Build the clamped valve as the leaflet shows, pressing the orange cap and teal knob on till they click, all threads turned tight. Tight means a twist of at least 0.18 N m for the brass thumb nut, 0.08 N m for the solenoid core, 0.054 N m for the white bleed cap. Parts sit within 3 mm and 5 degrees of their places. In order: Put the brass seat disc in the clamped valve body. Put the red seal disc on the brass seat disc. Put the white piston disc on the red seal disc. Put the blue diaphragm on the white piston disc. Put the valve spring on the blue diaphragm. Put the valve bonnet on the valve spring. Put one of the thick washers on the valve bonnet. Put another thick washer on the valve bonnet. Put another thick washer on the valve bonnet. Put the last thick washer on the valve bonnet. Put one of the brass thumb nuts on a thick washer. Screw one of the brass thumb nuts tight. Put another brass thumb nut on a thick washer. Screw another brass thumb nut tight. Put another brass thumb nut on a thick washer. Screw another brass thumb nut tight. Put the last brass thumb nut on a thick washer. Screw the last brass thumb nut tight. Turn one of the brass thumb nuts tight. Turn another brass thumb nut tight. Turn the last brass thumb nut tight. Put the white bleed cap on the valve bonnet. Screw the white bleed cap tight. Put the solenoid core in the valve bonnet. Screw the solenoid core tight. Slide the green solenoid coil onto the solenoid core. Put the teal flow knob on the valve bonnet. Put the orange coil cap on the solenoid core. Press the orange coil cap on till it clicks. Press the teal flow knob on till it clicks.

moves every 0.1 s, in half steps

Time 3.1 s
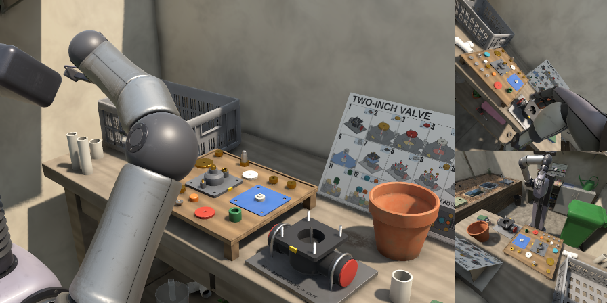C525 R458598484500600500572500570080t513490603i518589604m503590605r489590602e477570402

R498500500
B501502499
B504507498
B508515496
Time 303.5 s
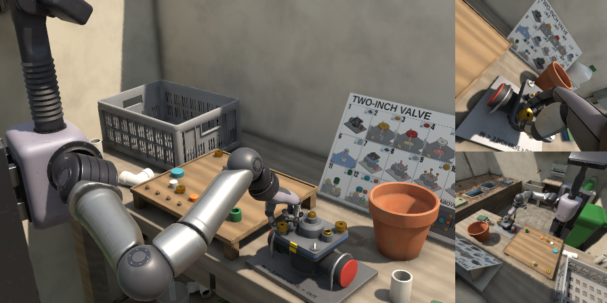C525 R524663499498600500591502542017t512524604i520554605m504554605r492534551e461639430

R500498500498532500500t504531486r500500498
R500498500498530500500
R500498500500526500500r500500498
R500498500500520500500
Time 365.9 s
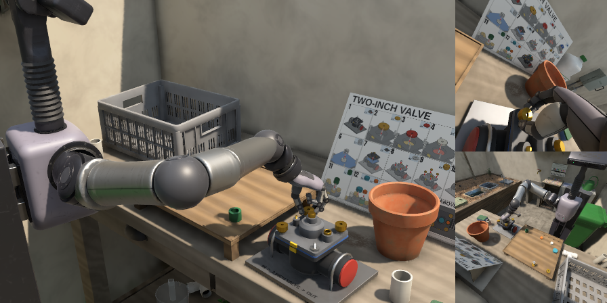C525 R540663514500600500599500514017t511525604i520554605m505555605r492534551e477606447

R500498500500534500500r499500498
R500498500500536500500m499483492r500500498
R500498500500536500500
R498498500500536500500
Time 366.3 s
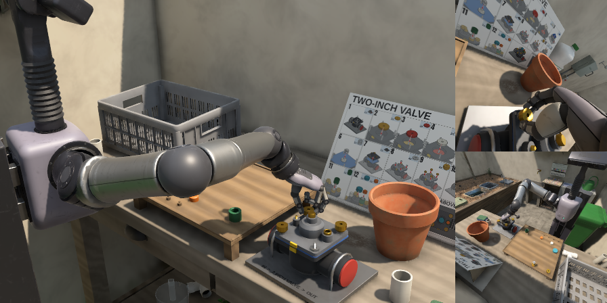C525 R540663514500600500600500496017t508525603i520553605m504555605r492534548e478603450

R498498498500534500500t509531486r500501499
R498498498498534500500
R498498498500536500500
R498498498500534500500t511531486r500501499
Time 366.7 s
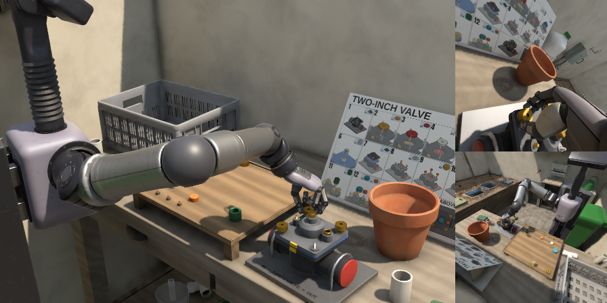C525 R540663514500600500598500481016t507525603i521553604m504555605r492535548e480600455

R498498498500526500500
Rt513530486
hold
hold
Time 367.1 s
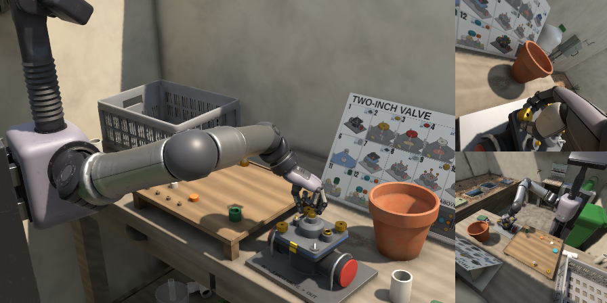C525 R540663514500600500595500470015t507526603i521553604m504554605r492536547e481599457

Rt514531485i497485494
hold
R498498500t512524490i497488496m500487494
Rt504508498i498496499m500496498
Rt499499500i499501500m500501500
Rt500498500i500502500m500502500
Rt500497500i500503500m500503500
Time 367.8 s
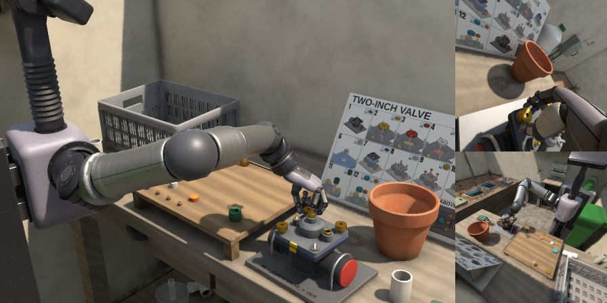C525 R540663514500600500595500470020t506523603i521555605m504556605r492536547e481598457

R498498502t501497500i500504500m500504500
Rt501497500m500503500
Rt501497500r500499501
R498498502500496500500t503498500i499500500m501500500r500499504
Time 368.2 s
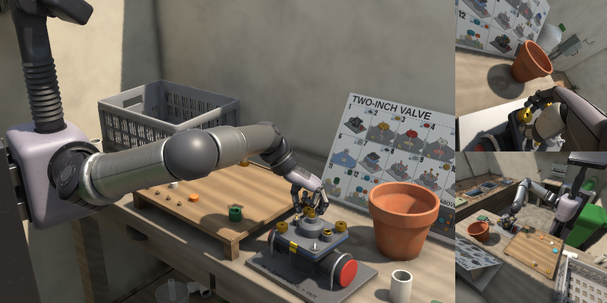C525 R540663514500600500595500470026t507520603i521559605m504559605r492536547e481598457

R498498500500470500500t504499501i499500500m501500500r500498506
R498498500500440500500t504499501r500499506
R498498500500416500500t503500501r500499505
R498498500500408498500r500500503
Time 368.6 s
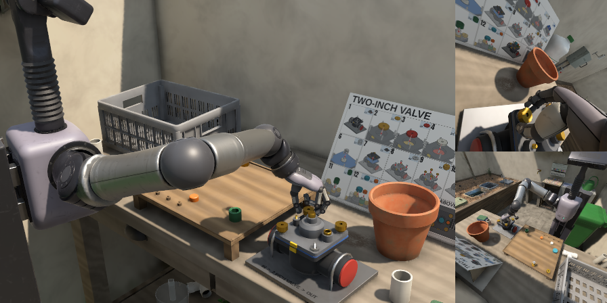C525 R540663514499600500600501493028t511519604i520559605m505559605r492534554e479601452

R500496502500430498500
R500498502500458498500
Ri500501500
hold
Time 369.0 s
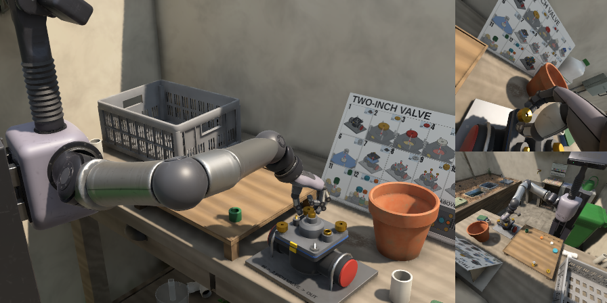C525 R541663514500600500597500523027t512519605i520559605m505559605r492534555e476606446

R498498502
hold
hold
Rt500505500i500496500m500495500
hold
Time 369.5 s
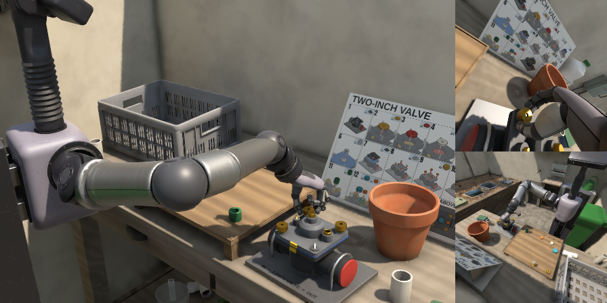C525 R540662514500600500597500524024t512521605i520558605m505557605r492534555e476606446

Rt500505500m500495500
Rt501500500i500496501m501500500
hold
Rt500502499i499500500m500499499
Rt501515496i499495498m499492497r500500499
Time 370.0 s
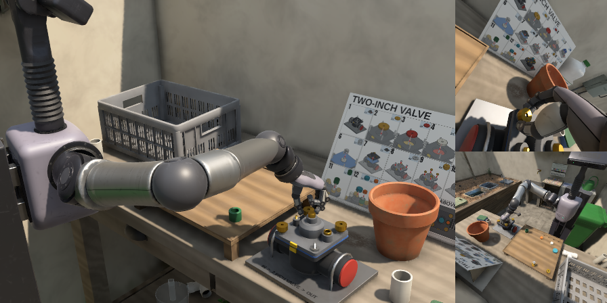C525 R541662514500600500597500524022t513521605i520555606m506556605r492534555e476606446

Rt502525491i498490496m499488495r500500497
R498498502500504500500t502523492m500489496
R498498502500514500500t503525491i498489496m500488495e506500506
R500498502500524500500r500500498
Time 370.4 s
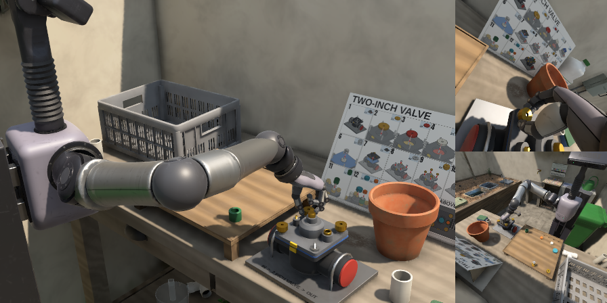C525 R540663514500600500598500522018t512524604i520554605m505555605r492534553e476606446

R498498502500530500500t504526490i498489496r500500498
R498498502500534500500m499487495r500500498
R498498502500534500500t506529487i498487495m499486494r500500498
R498498500500534500500t507532485i498486495m499484493r500500498
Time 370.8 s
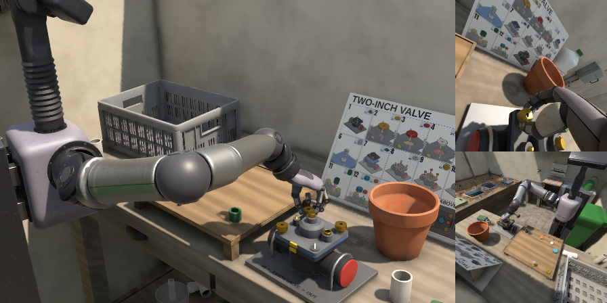C525 R540663514500600500600500505017t510524604i520554605m505555605r492534550e478604449

R500498500500534500500t508533484i498485494m499483492r500500498
R500498500498536500500i497486495r500501498
R500498498500536500500t509532485
R500498498500536500500
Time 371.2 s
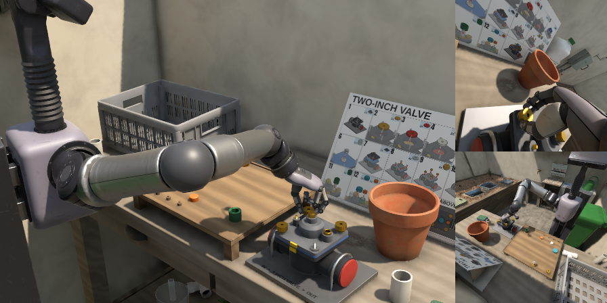C525 R540663515500600500599500487016t507525604i521553604m504555605r492535548e479601453

R498498498500536500500t512532485r500501499
R498498498500530500500
hold
hold
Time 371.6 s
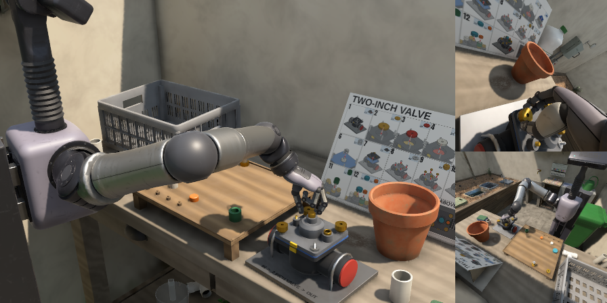C525 R540663514500600500596500472016t507525604i521553605m504554605r492536547e481599457

Rt514532484i497485494r500501500
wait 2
Rt508517495i498492498m501492497
Rt500499500i499500500m500499500r500499500
Rt500498500i500501500m500501500
